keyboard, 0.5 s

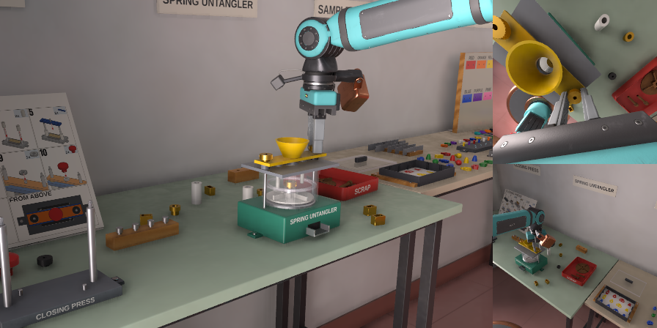R 151 231 1180, 0 100 0, -18 0 98, 23. Camera 396, 0 23 97, 100 -2 0

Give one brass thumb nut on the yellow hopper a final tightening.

> a1 r13 z11
